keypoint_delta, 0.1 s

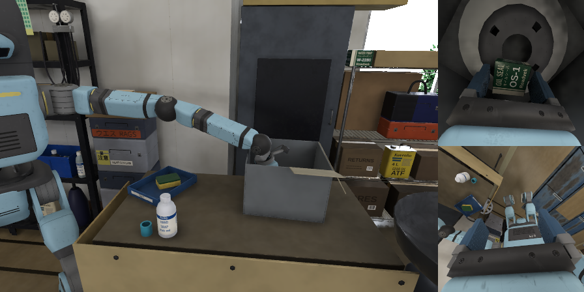R -477 -51 489, 0 100 0, -78 0 -63, 94. L 207 492 894, 32 94 12, 34 0 -94, 73. Camera 569, 0 36 93, 100 -1 0

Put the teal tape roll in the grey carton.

L500499500500500500500500500
